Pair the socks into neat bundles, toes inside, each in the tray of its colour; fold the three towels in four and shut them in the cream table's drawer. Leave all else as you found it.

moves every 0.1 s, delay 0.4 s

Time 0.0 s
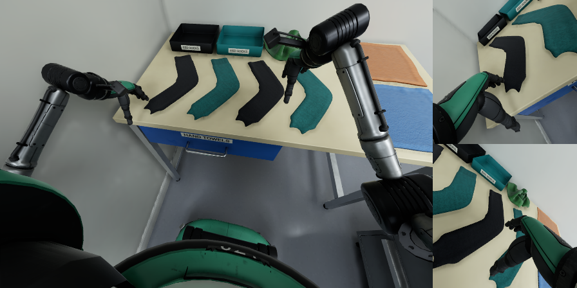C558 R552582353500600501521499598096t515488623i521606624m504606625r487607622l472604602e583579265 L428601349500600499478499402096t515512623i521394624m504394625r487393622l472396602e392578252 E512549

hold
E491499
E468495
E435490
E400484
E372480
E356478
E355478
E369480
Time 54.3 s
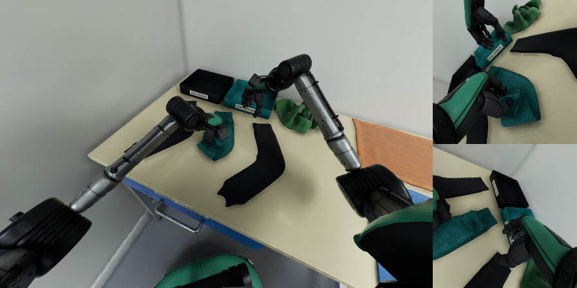C549 R537590374500600500458500591050t515514625i521579625m504580625r488580622l472582609e589579288 L502606346503600504446505416018t515469624i521437626m503435625r487434622l471432610e431581265 E485540

L501500502t500501500
Lt500499500
Lt500498500
Lt500497500
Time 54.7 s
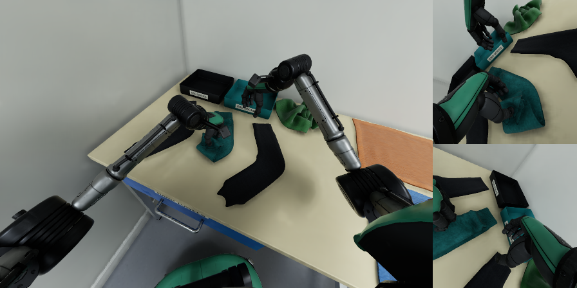C549 R537590374500600500458500591050t515514625i521579625m504580625r488580622l472582609e589579288 L503606347503600504446505416036t515481624i521430625m504430625r488430621l472428609e432580266 E485540

Lt500496500
hold
Lt500496500
hold
hold
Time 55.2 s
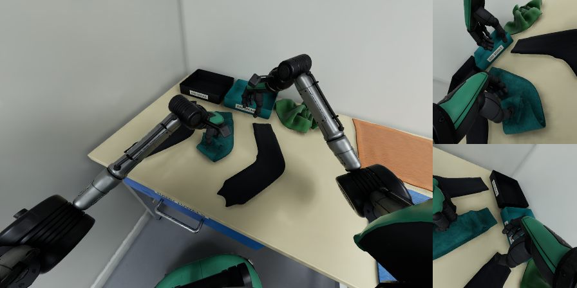C549 R537590374500600500458500591050t515514625i521579625m504580625r488580622l472582609e589579288 L503606347503600504446505416034t515479624i521430625m504431625r488430621l472428609e432580266 E485540

Lt500498501
L501500502
L503500504
L506500508
L508500511501500499500t499500500
L509500514
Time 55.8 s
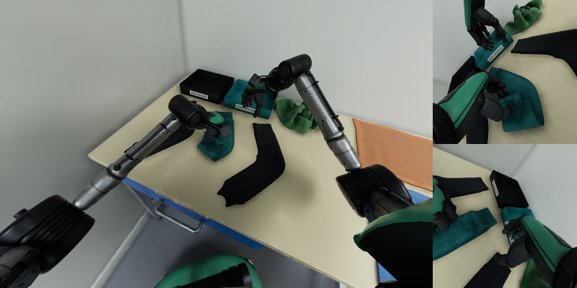C549 R537590374500600500458500591050t515514625i521579625m504580625r488580622l472582609e589579288 L503606347503600505446505416030t515475624i521430625m504431625r488430621l472428609e432580266 E485540

L510501515502500499500
L511501515t500501499
L511500515502500499500
L509500514
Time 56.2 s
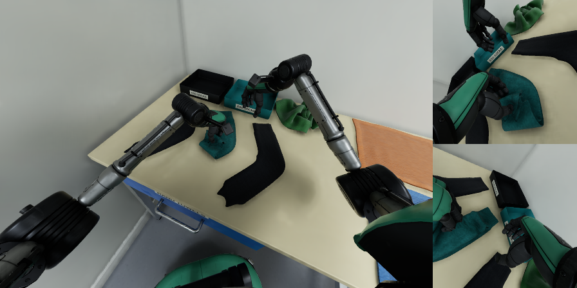C549 R537590374500600500458500591050t515514625i521579625m504580625r488580622l472582609e589579288 L505606350503600505446506416029t515475625i521430625m504431625r488430621l472428609e435579268 E485540

L508500512502500499500e506491508
L507500511t501500500e503490508
L506499510502500499500e502490507
L506496509e502489507
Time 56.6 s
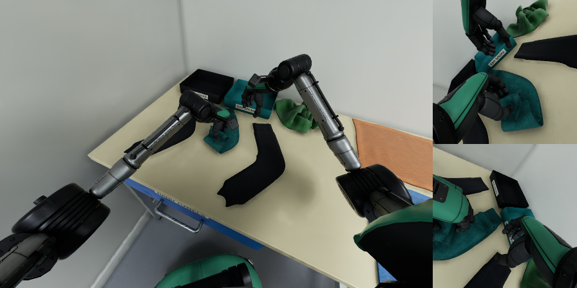C549 R537590374500600500458500591050t515514625i521579625m504580625r488580622l472582609e589579288 L509607357504600506446508416030t514476624i521430625m504431625r488430621l472428609e440576271 E485540

L506491508e500485509
L505487506e499482510
L504483505e497481510
L502484503e496482508
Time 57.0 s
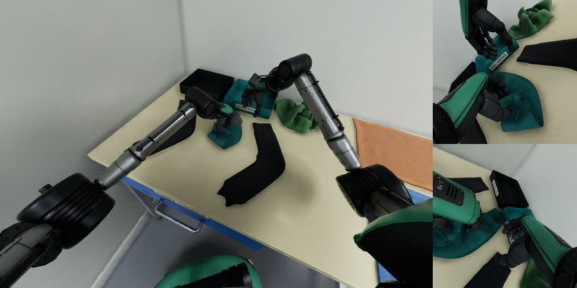C549 R537590374500600500458500591050t515514625i521579625m504580625r488580622l472582609e589579288 L512607361505600508446510416030t515476624i521430625m504431625r488430621l472428609e443572274 E485540

L501488502e497487506
L500492501e498491504
hold
L500499500
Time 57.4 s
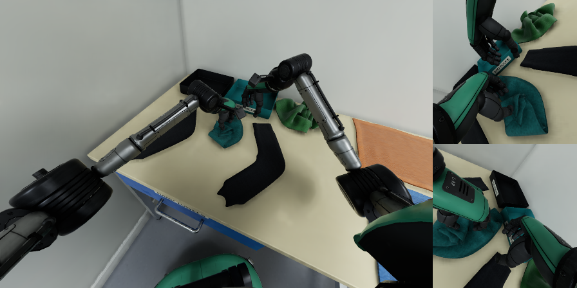C549 R537590374500600500458500591050t515514625i521579625m504580625r488580622l472582609e589579288 L514602364505599509446510416030t515476624i521430625m504431625r488430621l472428609e442566278 E485540

hold
hold
hold
L495496498499499500500e494494502
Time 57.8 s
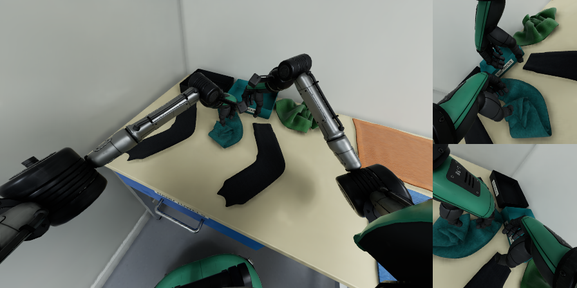C549 R537590374500600500458500591050t515514625i521579625m504580625r488580622l472582609e589579288 L514599365505599509446510416030t515476624i521430625m504431625r488430621l472428609e441562280 E485540

L490492497498498501500e487489503
L482486495497495502500e482488502
L477484491496494502500e481491500
L471481488495492503500
L467482485494491503500
L466485483496492502500
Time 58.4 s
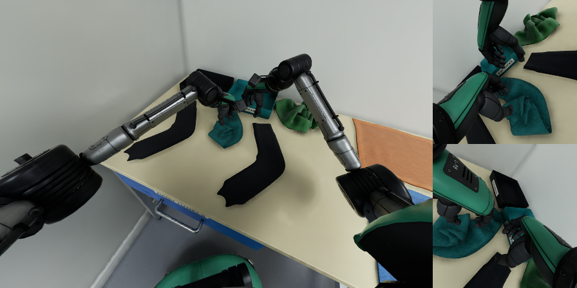C549 R537590374500600500458500591050t515514625i521579625m504580625r488580622l472582609e588579288 L513597364505600508447509416030t515476624i521430625m504431625r488430621l472428609e439560280 E485540

L465489482498494501500
L465492480499495500500
L465492478499495500500e469508484
L466492477500494500500
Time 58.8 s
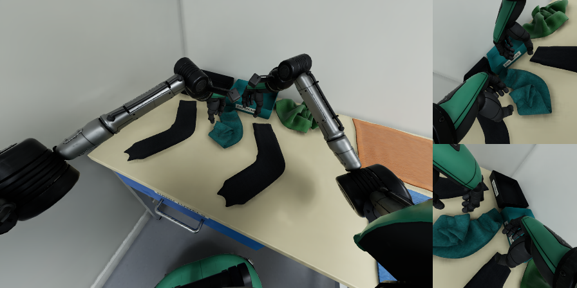C549 R537590374500600500458500591050t515514625i521579625m504580625r488580622l472582609e589579288 L502591359501600502456502410030t515476624i521430625m504431625r488430621l472428609e430557280 E485540

L465493476500494500500
L465493476499495500500
L465494474499495500500
L466495473499495500500
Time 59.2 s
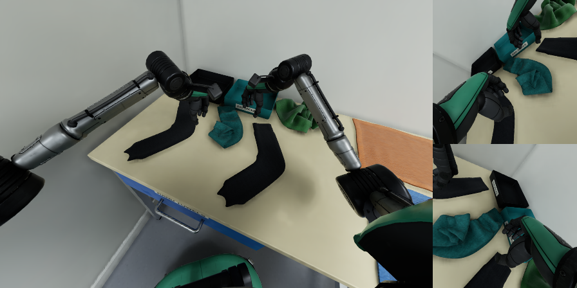C549 R537590374500600500458500591050t515514625i521579625m504580625r488580622l472582609e589579288 L488587351500600500463500407030t515476624i521430625m504431625r488430621l472428609e418558274 E485540

L465496472499495500500
L465496471499495500500
L466497470500495500500e471495468
L469498471500495500500e474493468
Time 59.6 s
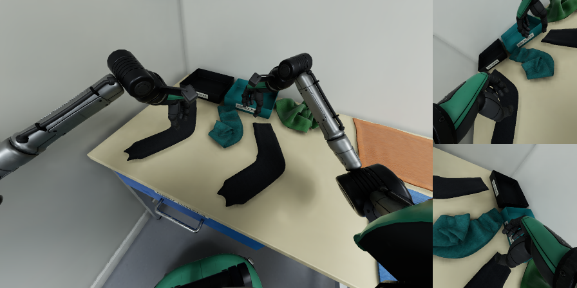C549 R537589374500600500458500591050t515514625i521579625m504580625r488580622l472582609e589579288 L475584341500600501470501404030t515476624i521430625m504431625r488430621l472428609e406560265 E485540

L473499473499496500500
L480499479499497500500
L486500485499498501500
L493500493
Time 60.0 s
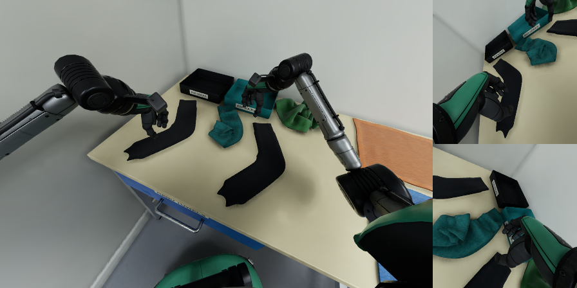C549 R537589374500600500458500591050t515514625i521579625m504580625r488580622l472582609e589579288 L461582330500600501477501403030t515476624i521430625m504431625r488430621l472428609e394560253 E485540

L497500497
L500500500500500500500
hold
hold
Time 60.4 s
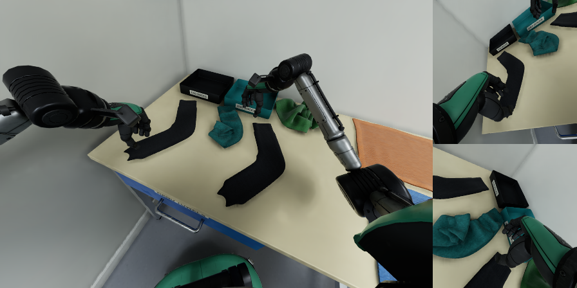C549 R537590374500600500458500591050t515514625i521579625m504580625r488580622l472582609e589579288 L452582321500600500482500402030t515476624i521430625m504431625r488430621l472428609e387558243 E485540

R497499501500502500500t500505500i500495500m500495500r500495500l500495500
R494500504500504500500
R489500506500507500500t500501500i500500501m500499500l500496500
R486500509500509500500t501510499i500496500m500498500
R483500510501512500500t500501500i500499500
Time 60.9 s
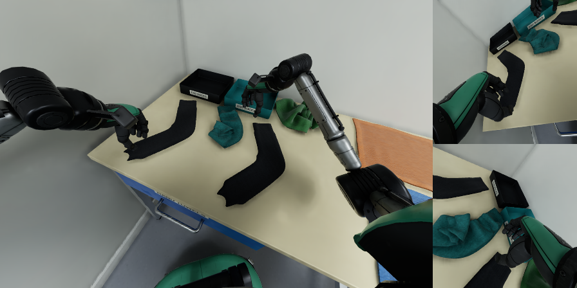C549 R537590374500600500458500591050t515514625i521579625m504580625r488580622l472581609e589579288 L452582320500600500482500402030t515476624i521430625m504431625r488430621l472428609e386558242 E485540

R482500511501513500500t500508498i500495499m500497499
R482502511501514500500t500497500i500501500m500499500
R483502512501514500500t500497500i500501500
R484503511501514500500
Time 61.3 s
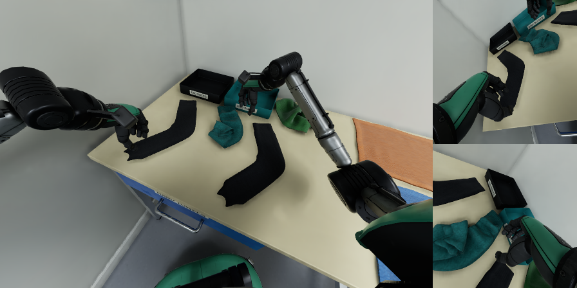C549 R533590377500600500468500595039t515521624i521575626m504576625r488575622l472577609e585579291 L452582320500600500482500402030t515476624i521430625m504431625r488430621l472428609e386558242 E485540

R485503510501514500500
R486503510501514500500
R488505510501513499500
R489510509501511499500
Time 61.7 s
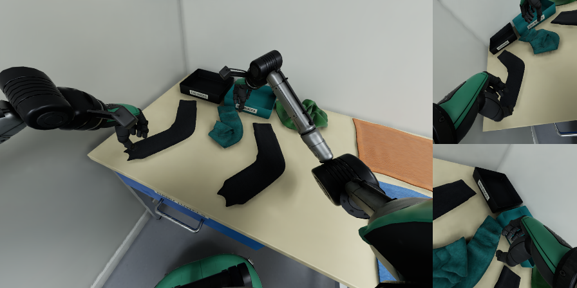C549 R526591381500600501487499599039t515520624i521574625m504574625r488575622l472577609e577579294 L452582320500600500482500402030t515476624i521430625m504431625r488430621l472428609e386558242 E485540

R491515508500509500500
R492519507500507500500
R494520507500506500500
R496518505501505500500
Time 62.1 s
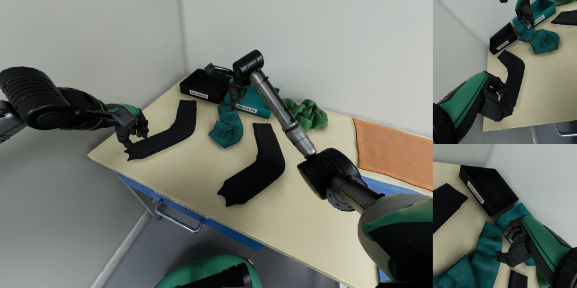C549 R520593385500600502505498600040t515519624i521574625m504574625r488575622l472577609e568578298 L452582320500600500482500402030t515476624i521430625m504431625r488430621l472428609e386558242 E485540

R498513503501504500500
hold
R499502500
hold
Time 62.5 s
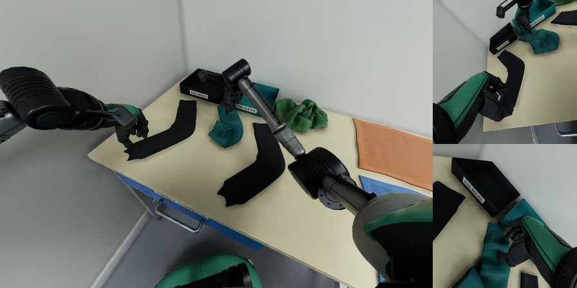C549 R517600388500600501515499599040t515519624i521575625m504574625r488575622l472577609e563579298 L452582320500600500482500402030t515476624i521430625m504431625r488430621l472428609e386558242 E485540

hold
R501502501
R501506501
R501509501
R500509501
R500509502
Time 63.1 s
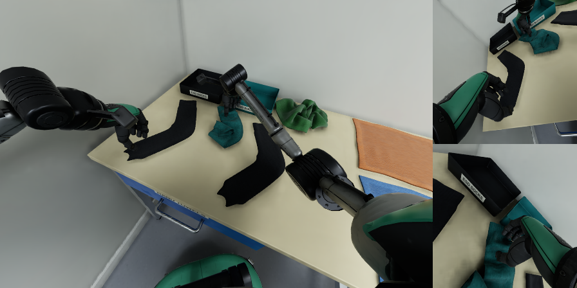C549 R517603389500600502518498598040t515519624i521574625m504574625r488575622l472577609e562579298 L452582320500600500482500402030t515476624i521430625m504431625r488430621l472428609e386558242 E485540

R501508501
R501505501
R501502500
hold
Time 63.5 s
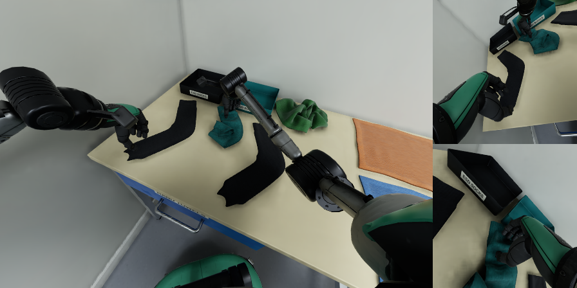C549 R517606389500600502518498598040t515519624i521574625m504574625r488575622l472577609e562580297 L452582320500600500482500402030t515476624i521430625m504431625r488430621l472428609e386558242 E485540

hold
R500502499t500505500i500496500m500495500r500495500l500495500
R500502498
R500502497i500496500m500495500r500495500l500495500
Rt500504500i500496500m500495500r500495500l500495500
R500502498t500504500i500496500m500495500r500495500l500495500
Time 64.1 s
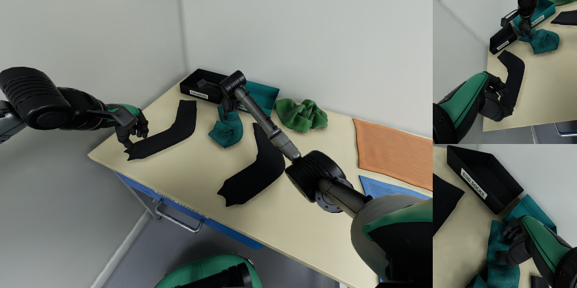C549 R517608390500600502518498598040t515519624i521574625m504574625r488575622l472577609e562580297 L452582320500600500482500402030t515476624i521430625m504431625r488430621l472428609e386558242 E485540

R500502497i500496500m500495500r500495500l500495500
R500502497t500504500i500496500m500495500r500495500l500495500
R500502497t500504500i500496500m500495500r500495500l500495500
R500502497t500504500i500495500m500495500r500495500l500495500
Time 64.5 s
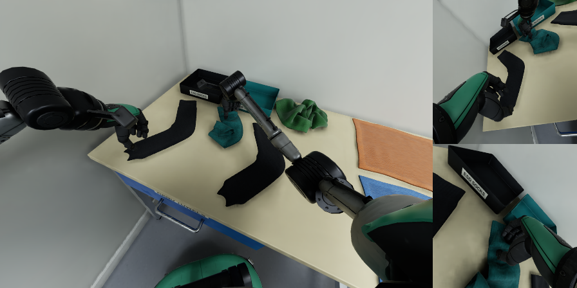C549 R517608389500600502518498598031t515523624i521570625m504568625r488569622l472571609e562581297 L452582320500600500482500402030t515476624i521430625m504431625r488430621l472428609e386558243 E485540

Rt500504500i500495500m500495500r500495500l500495500
R500502498t500504500i500495500m500495500r500495500l500495500
R500502497t500504500i500495500m500494500r500494500l501495500
R500502497t500505500i500495500m500494500r500494500l501495500
